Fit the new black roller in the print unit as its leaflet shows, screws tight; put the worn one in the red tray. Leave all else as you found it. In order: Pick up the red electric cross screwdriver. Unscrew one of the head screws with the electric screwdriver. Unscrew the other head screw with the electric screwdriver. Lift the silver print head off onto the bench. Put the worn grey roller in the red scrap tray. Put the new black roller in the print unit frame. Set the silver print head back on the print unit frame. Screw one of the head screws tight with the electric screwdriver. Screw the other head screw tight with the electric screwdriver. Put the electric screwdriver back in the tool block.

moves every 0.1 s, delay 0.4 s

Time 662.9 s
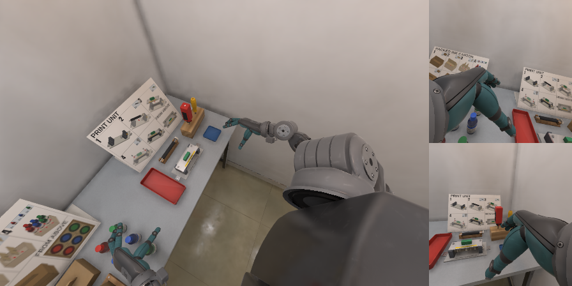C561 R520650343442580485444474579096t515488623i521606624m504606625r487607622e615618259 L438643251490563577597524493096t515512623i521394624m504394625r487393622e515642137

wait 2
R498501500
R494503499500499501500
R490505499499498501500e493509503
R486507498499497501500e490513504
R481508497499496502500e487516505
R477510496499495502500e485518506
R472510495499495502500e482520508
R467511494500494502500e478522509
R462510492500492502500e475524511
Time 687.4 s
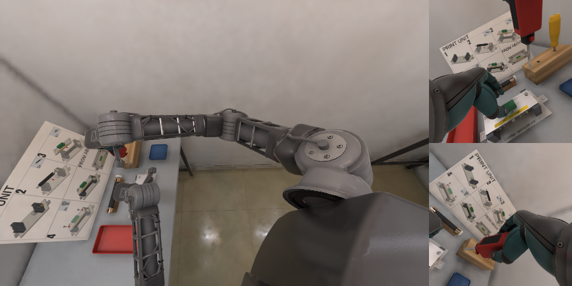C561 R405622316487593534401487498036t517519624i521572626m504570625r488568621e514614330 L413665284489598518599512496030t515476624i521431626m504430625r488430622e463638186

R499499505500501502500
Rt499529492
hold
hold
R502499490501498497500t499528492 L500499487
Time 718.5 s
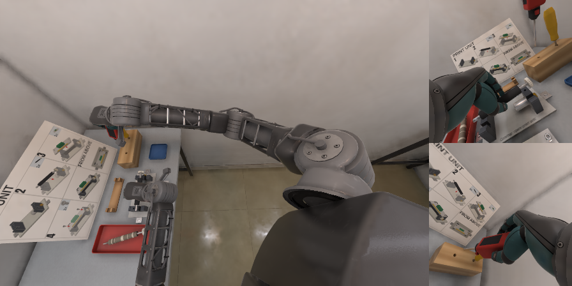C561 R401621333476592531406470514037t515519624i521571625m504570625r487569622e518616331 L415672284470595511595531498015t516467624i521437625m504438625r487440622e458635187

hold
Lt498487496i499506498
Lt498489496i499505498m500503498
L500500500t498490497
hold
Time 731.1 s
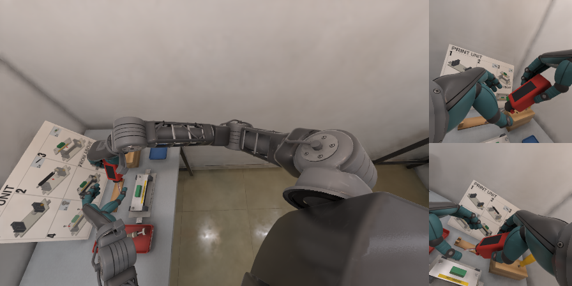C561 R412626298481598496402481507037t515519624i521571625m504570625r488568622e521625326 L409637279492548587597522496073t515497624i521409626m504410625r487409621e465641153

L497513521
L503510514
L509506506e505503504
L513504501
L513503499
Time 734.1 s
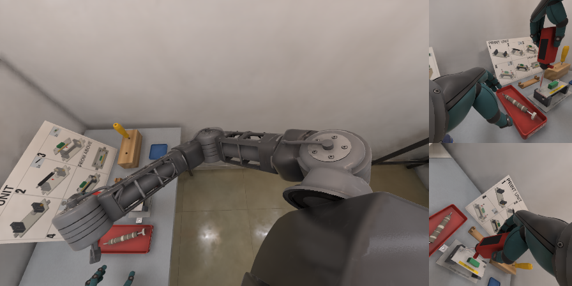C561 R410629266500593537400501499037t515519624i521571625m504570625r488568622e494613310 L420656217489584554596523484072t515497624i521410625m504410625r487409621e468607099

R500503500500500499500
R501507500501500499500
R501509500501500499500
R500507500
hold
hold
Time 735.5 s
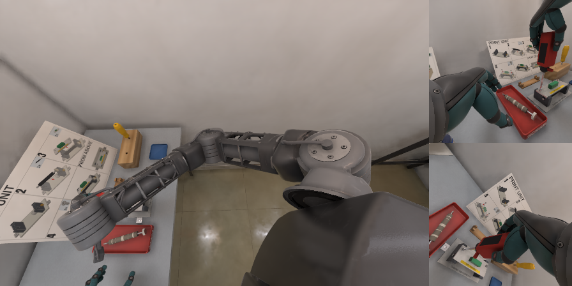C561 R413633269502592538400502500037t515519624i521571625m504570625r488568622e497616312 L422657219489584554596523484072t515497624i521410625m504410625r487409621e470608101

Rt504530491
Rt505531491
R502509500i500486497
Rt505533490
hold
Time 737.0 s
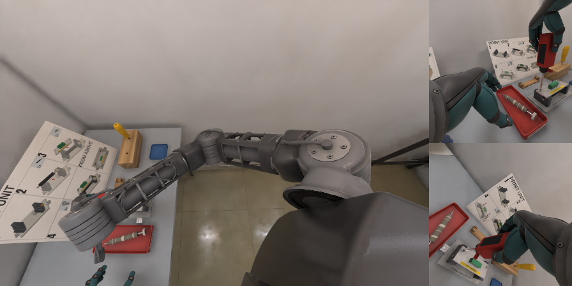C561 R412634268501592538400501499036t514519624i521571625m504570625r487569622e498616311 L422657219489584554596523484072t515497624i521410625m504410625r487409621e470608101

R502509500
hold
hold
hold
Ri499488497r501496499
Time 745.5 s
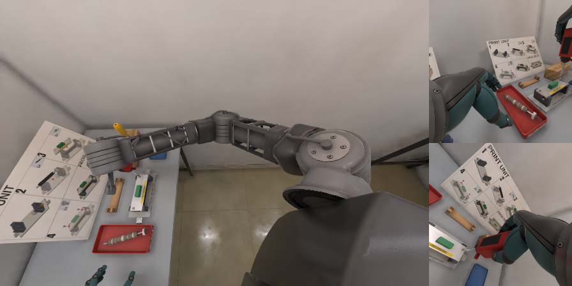C561 R412631303504593536400502505037t514519624i520571626m504571625r487569622e509613329 L422657219489584554596523484072t515497624i521410625m504410625r487409621e470608101

R499504500499503502500
R499505500
R500505500
hold
hold
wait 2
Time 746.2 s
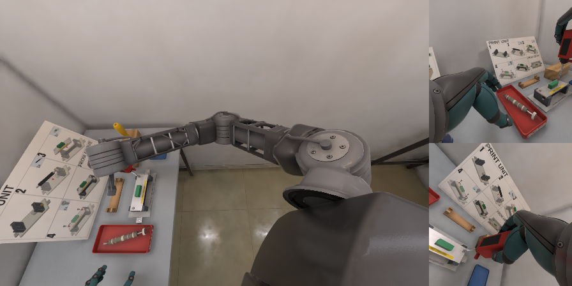C561 R409632301503594535400500508037t514519624i520571626m504571625r487569622e507613326 L420656217489584554596523484072t515497624i521410625m504410625r487409621e468607099

hold
R500504500
R500507500
R500508500
R501508499
R502508499t504527493m500490497
hold
R502508500
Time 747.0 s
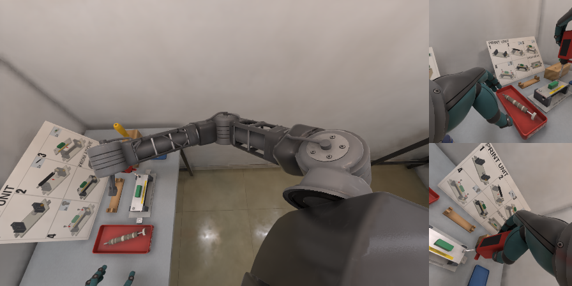C561 R411633303502594535400500508037t513519624i520570626m504571625r487569622e510614328 L422657219489584554596523484072t515497624i521410625m504410625r487409621e470608101

hold
R502509500
Rt505528493i500487497
hold
hold
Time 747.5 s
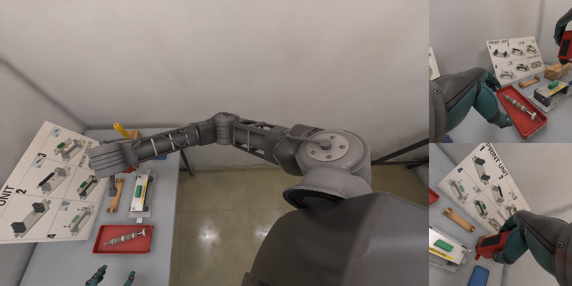C561 R411634303502594535400499508036t512519624i520570626m503571625r487569622e510614328 L422657219489584554596523484072t515497624i521410625m504410625r487409621e470608101

hold
R502508500
hold
R502508500
hold
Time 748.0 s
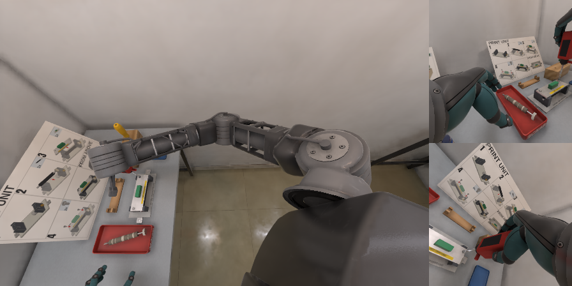C561 R411634303502594535400500508036t513519624i521570626m503571625r487569622e510615328 L422657219489584554596523484072t515497624i521410625m504410625r487409621e470608101

R502508500
Rt506528493
R502508500
hold
R502509500
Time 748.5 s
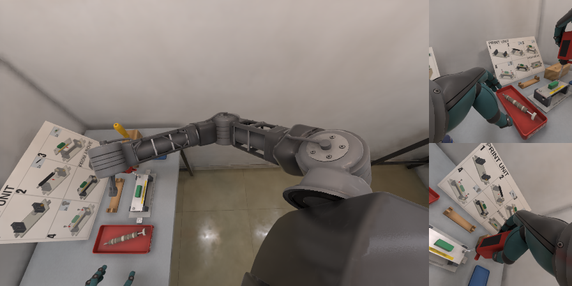C561 R411634303502594535400500508036t513519624i521570626m503571625r487569622e510615328 L422657219489584554596523484072t515497624i521410625m504410625r487409621e470608101

hold
R502508500
hold
hold
Ri499486496r501496499
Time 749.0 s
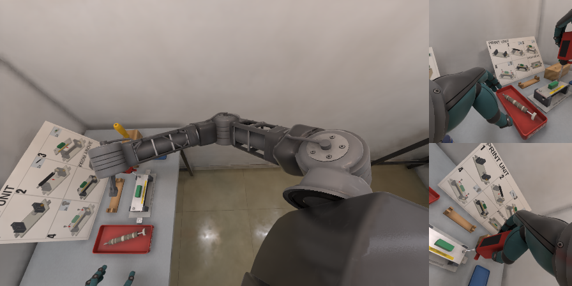C561 R411634303502594535400500508036t514519624i521570626m503571625r487569622e510615328 L422657219489584554596523484072t515497624i521410625m504410625r487409621e470608101

hold
hold
Rt510530492i500488497
hold
Rt515531492i500492498r500496499
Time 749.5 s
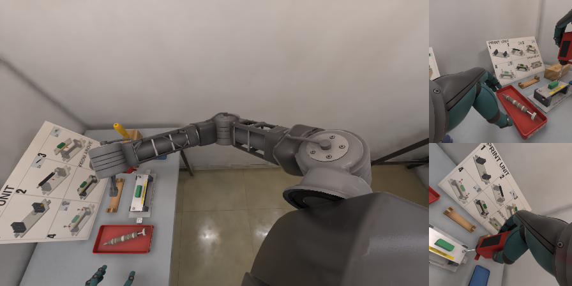C561 R411635303502594535400500508037t512519624i520569625m503571625r487569622e510615328 L422657219489584554596523484072t515497624i521410625m504410625r487409621e470608101

hold
Rt519531492i499494499
hold
R502505501t520531492m499491498
R502502501
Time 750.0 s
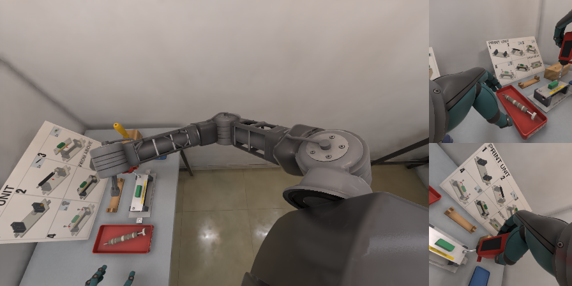C561 R411635303501594535400499506036t506517624i521566624m504570624r487570621e511615328 L422657219489584554596523484072t515497624i521410625m504410625r487409621e470608101

R502499501t520530492
R501499501
R501499501
Rt519529493m499491498r500496499
R501499500500504500500
hold
Rt518527493i499493498
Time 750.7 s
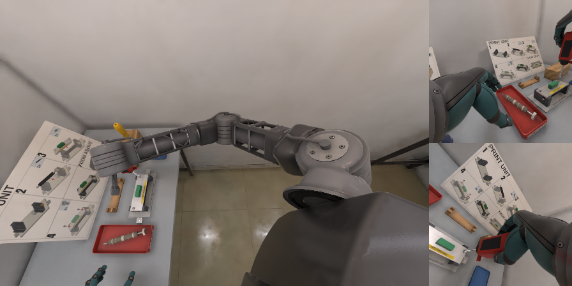C561 R412635303502594535400500505037t509517624i521567625m504571624r487570621e511615328 L422657219489584554596523484072t515497624i521410625m504410625r487409621e470608101

R500499500500502500500t516524495i499495499m499492499
R501499500501496500500t515521496i499497499m500493499r500497499
R502499500501490500500t513518497i499498500m500494499
R502499499502487500500t512516498i499498500r500498500
R502499498502485500500t509514498m500495499
R502499498501485500500t507512498e510495511
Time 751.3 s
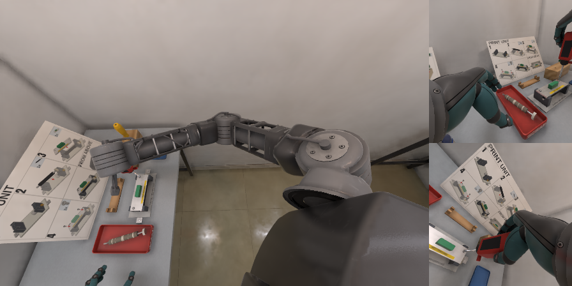C561 R412635303501594535400500506037t509517624i521568625m504571625r487570621e511615328 L422657219489584554596523484072t515497624i521410625m504410625r487409621e470608101

R502499499501486500500t505511498
R501499500501491501500i500495499r501498500
Rt502510499
R500500499t500509499
hold
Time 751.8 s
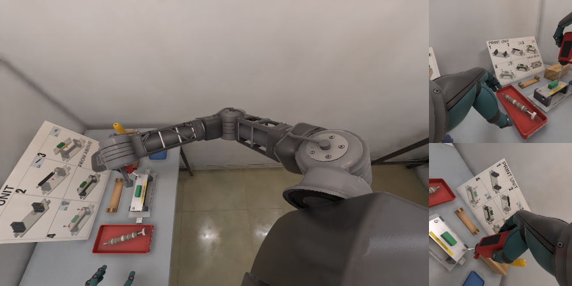C561 R412634302493593536402500480038t517519625i520572626m504571625r487569622e515613333 L422657219489584554596523484072t515497624i521410625m504410625r487409621e470608101

R500500500500500500500t499509499
hold
Rt499512498i500493499r500498499
Rt499523495i500488497m500492498r500497499
Rt500534490i500482495m500489497r500496499
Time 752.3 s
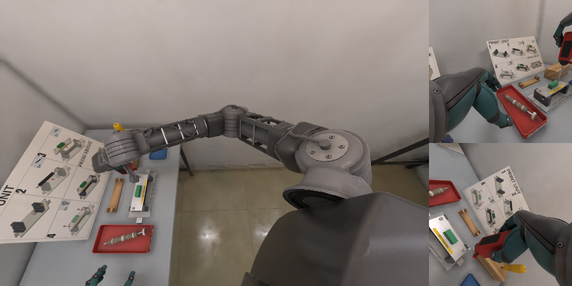C561 R413634302489592537404500472038t519519625i521572626m504571625r487568622e517613335 L422657219489584554596523484072t515497624i521410625m504410625r487409621e470608101

Rt500535489i499481494m500489496
Rt500534489m500488496
Rt500532490i499482495m501489496r501496499
R500498500t500531491i500483496
R500494500t499529492i500484496m501490497
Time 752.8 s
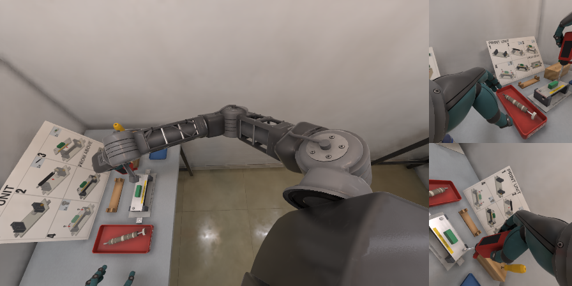C561 R413634302489592537404500472036t517519625i521571626m504570625r487567622e517613335 L422657219489584554596523484072t515497624i521410625m504410625r487409621e470608101

R499489500t498527493i500485497
R498479502t498525494i500487497m500491497r500497499
R495473506t498523494i500488497
R485477521500501500500t498521495i500489497m500492497
R475487535500502500500t498520495r501498500
R469492543500503500500t497521495
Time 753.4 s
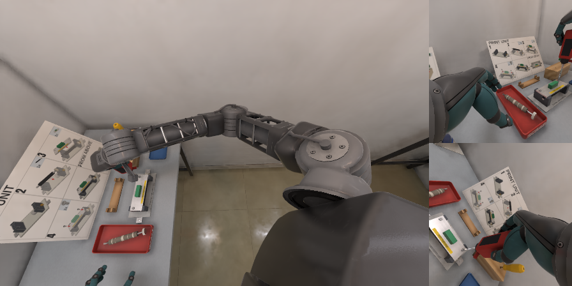C561 R410631300489592536404500472036t517519625i521571626m504570626r487568622e514611333 L420656217489584554596523484072t515497624i521410625m504410625r487409621e468607099

R468493543500503500500t498524494i499488497r501497499
R469494542500502500500t499527493i499487497m500491497r500496499
R471496540500502500500
R480504528t499527493m500490497
R489512515r501496499
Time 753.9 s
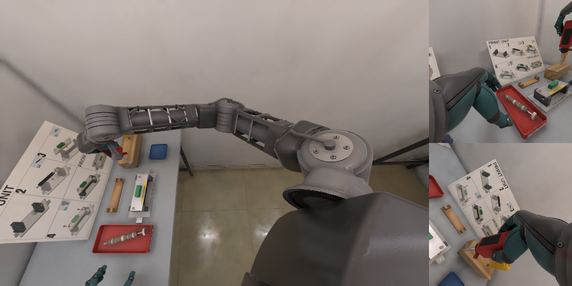C561 R402623317491593537403500475037t515519625i521570626m504570625r487568622e511606335 L422657219489584554596523484072t515497624i521410625m504410625r487409621e470608101

R496511505
hold
hold
R500499500
hold
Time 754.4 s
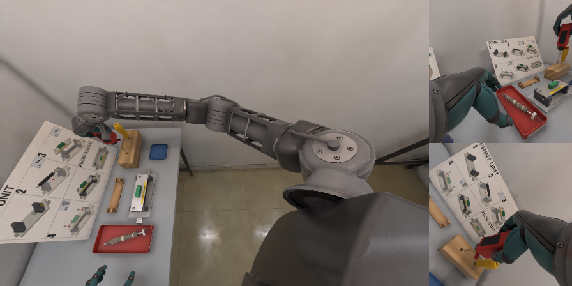C561 R392626331492593536403501478037t515519625i521571626m503570625r487568622e505602333 L422657219489584554596523484072t515497624i521410625m504410625r487409621e470608101

Rt498526493m501491497
hold
hold
R497504501498505500500
R495508501497508499500
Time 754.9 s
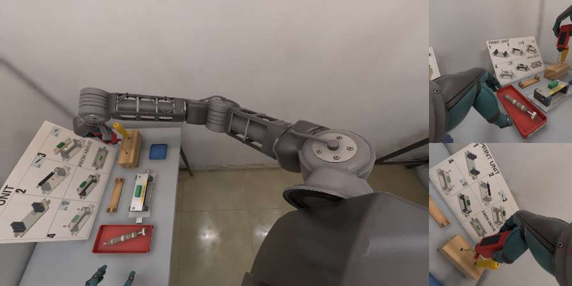C561 R389625329492593536403500477037t515519625i521570626m503570625r487568622e503601331 L420656217489584554596523484072t515497624i521410625m504410625r487409621e468607099

R496511501497507499500
R498511500
R500514500
R500516499
R500520500
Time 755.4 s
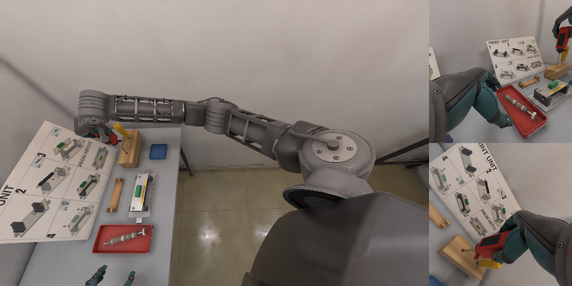C561 R388627329495594534401501484037t514519625i521570626m504570625r487568622e501601329 L420656217489584554596523484072t515497624i521410625m504410625r487409621e468607099

R500523500e503506499
R500523500e503505499
R500519501
R500515500
R500511500
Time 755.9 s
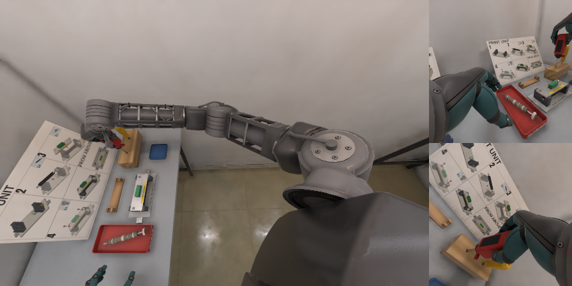C561 R390637332495594534401500486037t514519625i521570626m504570625r487568622e504605330 L422657219489584554596523484072t515497624i521410625m504410625r487409621e470608101

R500506500
hold
hold
hold
R500500500t500513498i500494499m500495499r500498500
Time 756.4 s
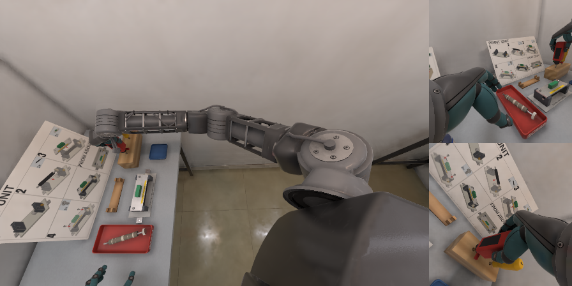C561 R391647332496594534401500486037t514519625i521570626m504570625r487568622e506608329 L422657219489584554596523484072t515497624i521410625m504410625r487409621e470608101

Rt501500500i500499500m500499500r500499500
Rt500498500i500502500m500502500r500502500
Rt500496500i500504500m500504500r500504500
Rt500492500i500512500m500511500r500513500
Rt500489499i500514499m500514499r501513500
Rt500493499i500510499m500510499r501512499
Rt500498500m500505500r500507499
hold
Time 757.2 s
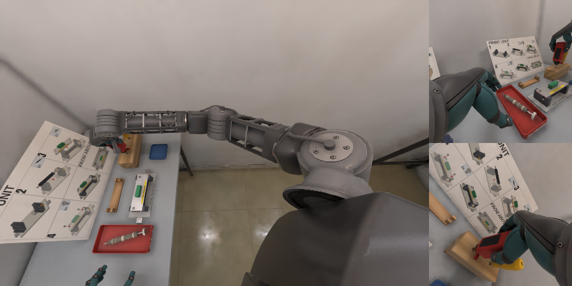C561 R391647332495594534401500486042t515516625i521573626m504572626r487570622e506608329 L422657219489584554596523484072t515497624i521410625m504410625r487409621e470608101

hold
R500493499
R500481496
R501466493
R503457491
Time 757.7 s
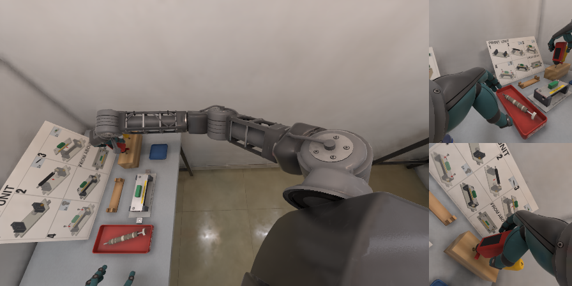C561 R391647332495594534401500486063t515507624i521586625m504586625r487586621e506608329 L422657219489584554596523484072t515497624i521410625m504410625r487409621e470608101

R512455488
R524459484
R530468484
R526477487
R517487492
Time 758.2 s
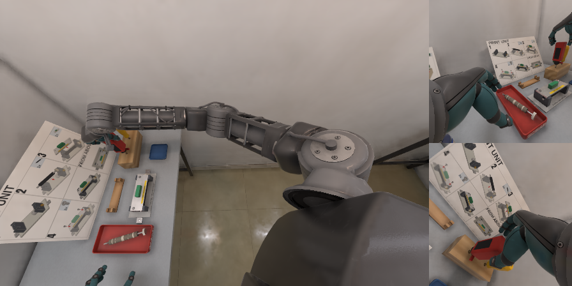C561 R391635329495594534401500486063t515508625i521586625m504586626r487586621e505605330 L422657219489584554596523484072t515497624i521410625m504410625r487409621e470608101

hold
R502499500
R500500500
hold
hold
